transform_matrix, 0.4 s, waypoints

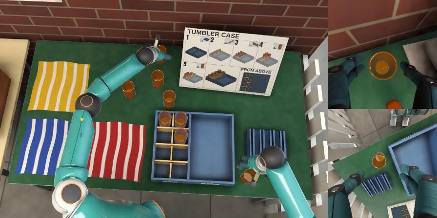R 467 -277 190, 0 0 -100, -6 100 0, 79, tips 0 -49 145, 12 47 147, -12 47 147. L 796 298 81, 59 5 -81, 7 -100 0, 79, tips 0 49 145, 12 -48 147, -12 -48 147. Base. Camera 129 -93 1461, 29 17 -94, 47 -88 -1
right matrix: -0.998 -0.060 0.000 0.467 -0.060 0.998 0.003 -0.277 0.000 0.003 -1.000 0.190; gripper: 0.079; thumb: 0.000 -0.049 0.145; index: 0.012 0.047 0.147; middle: -0.012 0.047 0.147
left matrix: 0.805 0.073 0.589 0.796 0.056 -0.997 0.047 0.298 0.591 -0.005 -0.807 0.081; gripper: 0.079; thumb: 0.000 0.049 0.145; index: 0.012 -0.048 0.147; middle: -0.012 -0.048 0.147
base: 0.000 0.000 0.000

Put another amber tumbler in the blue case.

right gripper: 0.080; index: 0.012 0.048 0.147; middle: -0.012 0.048 0.147
left matrix: 0.805 0.073 0.589 0.796 0.056 -0.997 0.047 0.298 0.591 -0.005 -0.807 0.079; gripper: 0.063; thumb: 0.000 0.038 0.145; index: 0.012 -0.038 0.147; middle: -0.012 -0.038 0.147
